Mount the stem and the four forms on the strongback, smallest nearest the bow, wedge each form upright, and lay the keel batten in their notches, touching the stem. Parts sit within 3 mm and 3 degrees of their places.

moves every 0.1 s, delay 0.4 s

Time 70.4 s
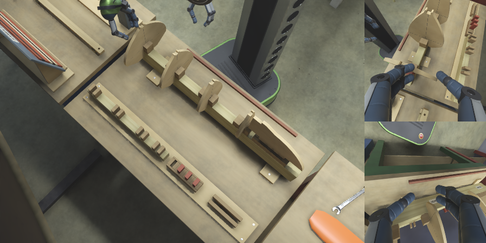C570 R517820479502581442584467457041t500471645i512529647m488529646e523754588 L448782440548584475456498410043t500531646i512471647m488471646e514736452

L531536437496501498500
L530535436
L530533434498501499500
L529531433498501500500
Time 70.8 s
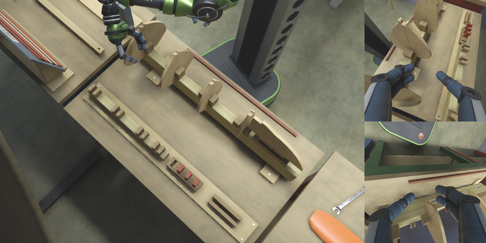C570 R517820479502581442584467457041t500471645i512529647m488529646e523754588 L456790419552581472456498410043t500531646i512471647m488471646e521746443

L529529431498501501500
L528526431498501502500
L528524430499501503500
L527523429499501503500
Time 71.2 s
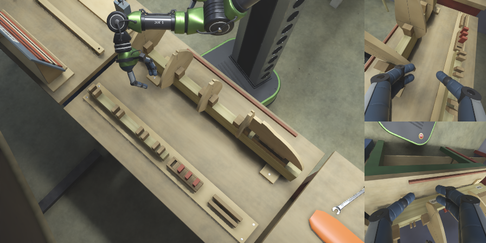C570 R517820479502581442584467457041t500471645i512529647m488529646e523754588 L466801398554578470455496411043t500531646i512471647m488471646e530754434

L527522429499501504500
L527521428499502504500
L528519428499502505500
L528518429500503506500
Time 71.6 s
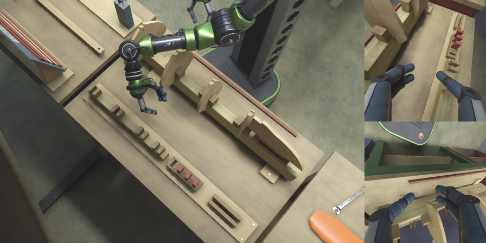C570 R517820479502581442584467457041t500471645i512529647m488529646e523753588 L474811375553579468455494411043t500531646i512471647m488471646e537758426

L528518431500503507500
L527518436500503508500
L522518448500503508500
L517517462500503507500
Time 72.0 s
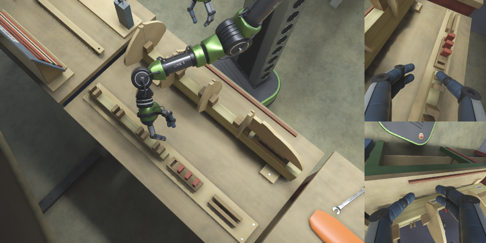C570 R517820479502581442584467457041t500471645i512529647m488529646e523753588 L483818351549580467454492412043t500531646i512471647m488471646e542760418

L510512478
hold
hold
hold
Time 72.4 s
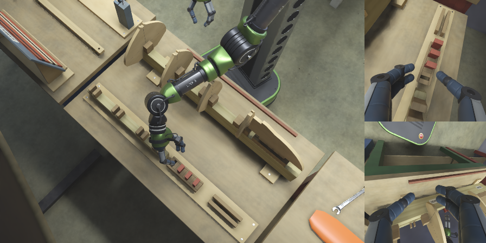C570 R517820479502581442584467457041t500471645i512529647m488529646e523753588 L490823332543584466452489413043t500531646i512471647m488471646e547760410

hold
hold
hold
L500499501
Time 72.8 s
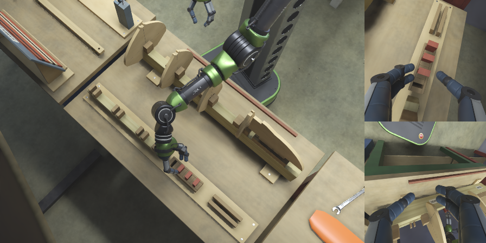C570 R517820479502581442584467457041t500471645i512529647m488529646e523753588 L493827324538586465451487414043t500531646i512471647m488471646e548760408

hold
hold
L500499500
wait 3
L501509500t500497499i500502499m500501500
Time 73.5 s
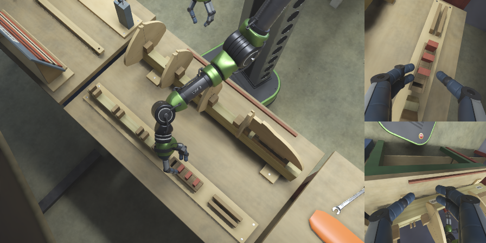C570 R517820479502581442584467457041t500471645i512529647m488529646e523753588 L493827324538586465451487414043t500531646i512471647m488471646e548760408

L500518500t500494499i500505499m500503500
L500526500t500498499i500502499m500501500
L499526500500501501500t500496499i500504499m500503499
L500519501t500494500i500506500m500506500
Lt500498501i500501501m500502501
